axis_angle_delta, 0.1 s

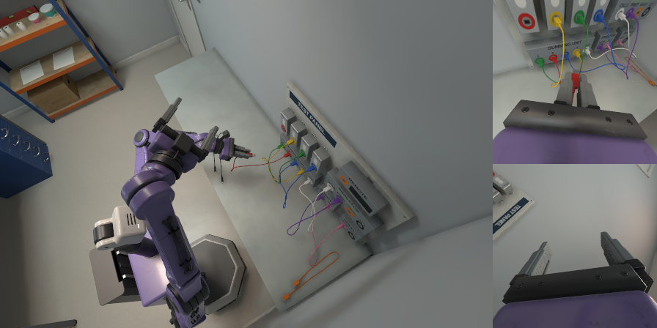R 406 61 784, 71 69 -16, -43 60 68, 94. L 552 198 261, 73 -45 -51, -52 -85 0, 15. Base. Camera 388 -331 1235, 12 44 -89, 87 -48 -12

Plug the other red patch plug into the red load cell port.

right position: 0.0 0.0 0.0
left position: 5.1 2.3 1.8; rotation: 0.00 0.00 1.00 19.5; gripper: 0.0
base: 0.0 0.0 0.0
